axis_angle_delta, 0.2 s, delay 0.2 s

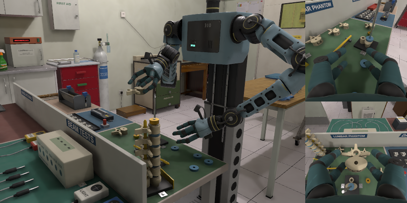R 459 -46 271, 83 1 -56, 1 -100 -1, 69, tips 19 -43 131, 19 42 131, -19 33 132, -19 -33 132. L 383 128 88, 45 -78 -44, -86 -50 1, 44, tips 19 30 131, 19 -30 131, -19 -30 131, -19 30 131. Base. Camera 1064 781 484, -61 -74 -26, -77 64 0

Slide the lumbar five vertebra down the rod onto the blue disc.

right position: -2.8 3.3 0.5; rotation: -0.67 0.42 -0.61 0.4; thumb: 0.0 0.0 0.0; index: 0.0 0.0 0.0; middle: 0.0 -1.7 -0.3; ring: 0.0 1.7 -0.3
left position: 0.0 -0.1 0.0; rotation: 0.50 0.50 -0.71 0.1; gripper: 4.5; index: 0.0 -0.1 0.0; middle: 0.0 0.0 0.0; ring: 0.0 -0.1 0.0
base: 0.0 0.0 0.0
